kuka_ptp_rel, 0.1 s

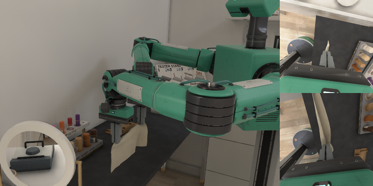R joints 99 23 -99 110 -85 81 -150, 491 -21 176, 1 0 -100, 84 -55 0, 3. L joints 92 36 -92 99 92 -88 119, 598 147 175, 0 -1 -100, 83 -55 0, 2. Torso joints 602. Base. Camera 623 984 567, -12 -96 -26, -99 11 3

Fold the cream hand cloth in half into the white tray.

R: GRIP(4.6)
L: GRIP(4.0)
